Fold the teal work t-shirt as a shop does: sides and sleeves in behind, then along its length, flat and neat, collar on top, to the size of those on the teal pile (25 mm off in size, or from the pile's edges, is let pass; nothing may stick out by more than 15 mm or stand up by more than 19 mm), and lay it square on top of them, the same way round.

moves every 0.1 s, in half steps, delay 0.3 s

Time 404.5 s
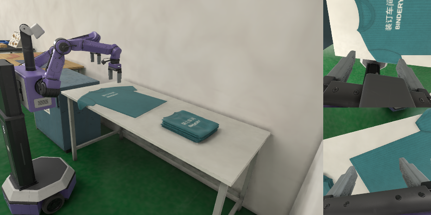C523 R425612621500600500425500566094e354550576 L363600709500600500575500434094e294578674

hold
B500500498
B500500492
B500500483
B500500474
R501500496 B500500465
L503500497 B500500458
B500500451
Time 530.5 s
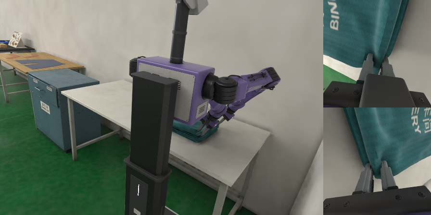C523 R616658578462587532433450555021e640554498 L580658535471593524572538441021e539568570

R502490499499500498500 L503490497498500500500
R505488497497500497506 L503488497497500497506
R505484495497500495500 L505482495
R506478493495500495505 L508478494495500495505
R508470492494500492500 L508470492494500492500
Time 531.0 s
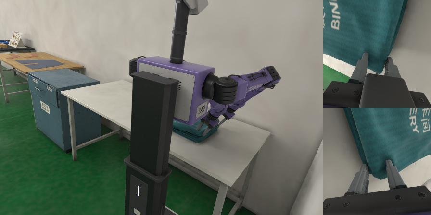C523 R616657578462587531433451556046e640552498 L580656534472593523572536441046e539566570

R509466490490498489503e491470502 L508466492490500489503e484486523
R508460494489500487500e480452507 L506460493489500487500e478482530
R505456497487500484500 L505456497489500485500e473478534
R502450500486500482500 L502450500487500484500e467476539
R498444500484500482503 L500446500486500482503e463478542
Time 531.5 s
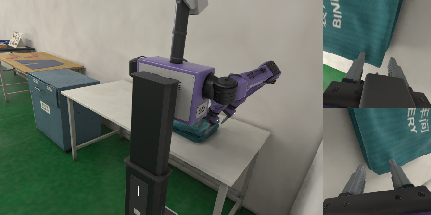C523 R617651576467591527430458558054e638546499 L582651533477596518574529439054e537563573

R498438500483500479500 L500438502484500482500
R500438498483500479500 L498436500484500482500
R500452498486500482500 L498452500489500487500
L498474500494500492500
hold
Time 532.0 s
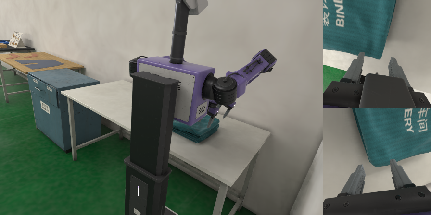C523 R618639576480597517426474562057e629532503 L582639533490599508577513437057e529558582

hold
R502500500
hold
L495500505500504500500
L488500514498510500500
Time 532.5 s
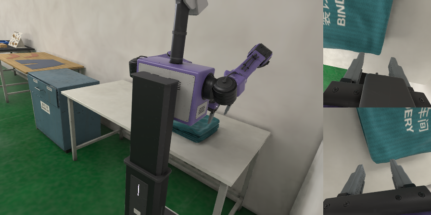C523 R618636576485598513425480562057e626529504 L582636533493600506577509437057e526556584

L482500524498516500500e473512524
L478500531497520497500
L472502536497524497500
L469502542497528497500
L466500545497532497497
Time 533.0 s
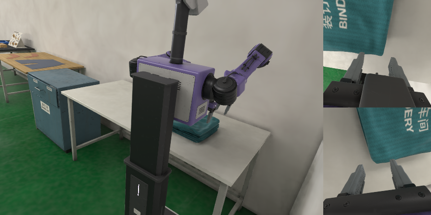C523 R618636576484598513425480562057e626529504 L579636536494600505572508431057e523557587

L465500549497534497500e436518540
L462500552496536499500e432520539
L459502556496536499500e429520536
L456504561496538499500e424522532
L454504561496540499500
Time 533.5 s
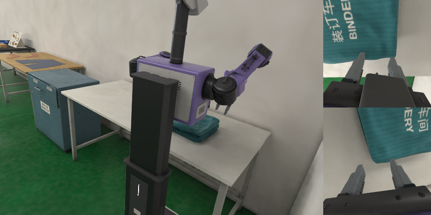C523 R618636576484598513425480562057e626529504 L573636545498600503555504417054e511560595

L455502565497542497500
L455502565499544498500
L452504566498544500500e413516517
L452504568498544500500e417518512
L451506570500544500497e420520507
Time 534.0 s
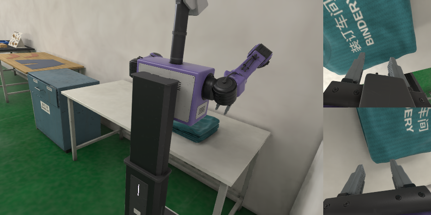C523 R618636576484598513425480562057e626529504 L564636558500600501529501404054e494564601

L453508571500544500500e423516503
L454510569500544500500e426514500
L456512567500542500500e429518496
L456516567500542500500
L457518565502540500500
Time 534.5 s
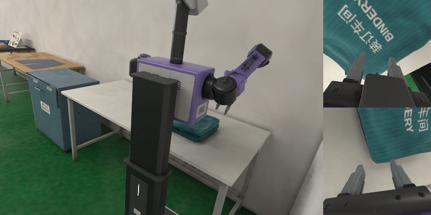C523 R618636576484598513425480562057e626529504 L554638572501600500497500400051e477567603

L459522564502540500500
L462522562502538500500
L464524559500536500497
L465524555500534502500e459516490
L468522552500532500500
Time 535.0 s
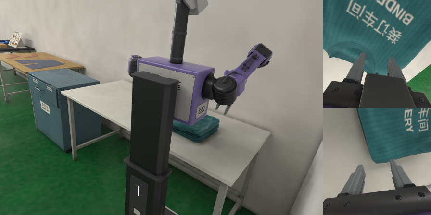C523 R618636576484598513425480562057e626529504 L545641586501600500468500405051e464570602

L469522550502530500500
L472520545502526500500
L475520541502524500500
L479518536500522500500
L481518534500520500500
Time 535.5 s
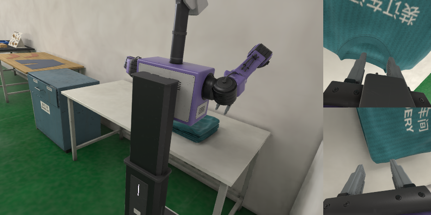C523 R618636576484598513425480562057e626529504 L539646597500600500448500415048e457573600

L485514525500514500500
L492508515
hold
hold
hold
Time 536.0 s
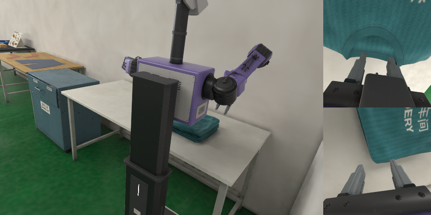C523 R618636576485598513425480562057e626529504 L535650603500600500437500422048e454574599

L500514502
L499528504
L499540504
L501540504e504518499
L500528502e502516499
L500516500
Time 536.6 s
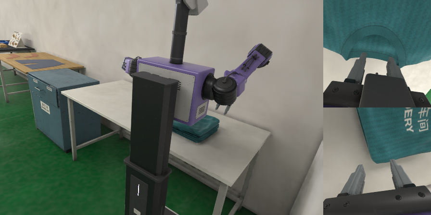C523 R618636576485598513425480562057e626529504 L535653604500600500437500422048e455575599

hold
hold
hold
hold
L500504500
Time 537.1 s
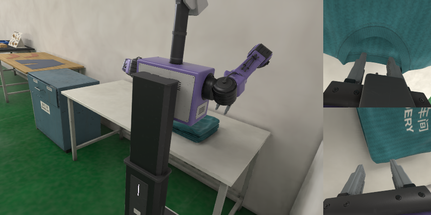C523 R618636576484598513425480562057e626529504 L535657604500600500437500422048e455577599

L500508500
L500512500
L500512500
L500512500
L500510500
L500508498
L500508498
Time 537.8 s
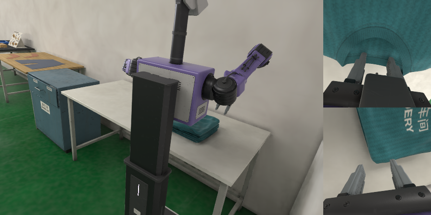C523 R618636576485598513425480562057e626529504 L535659604500600500437500422048e456577599

L500508498
L500510500
L500510500
L500500500
hold
